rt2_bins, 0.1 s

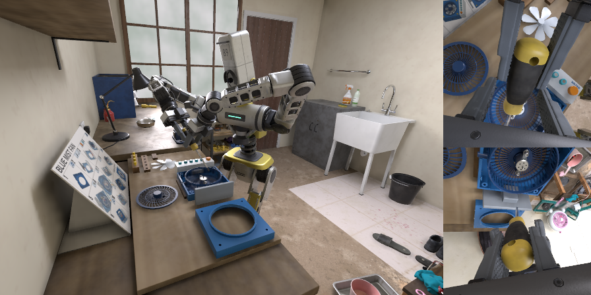R 399 -47 241, 1 69 -72, -100 1 0, 32. L 399 -22 222, 0 -54 -84, -100 0 0, 56. Base. Camera 990 535 514, -77 -53 -36, -58 82 3

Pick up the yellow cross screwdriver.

0 128 128 128 128 128 128 255 128 131 133 128 128 128 126 128 128 128
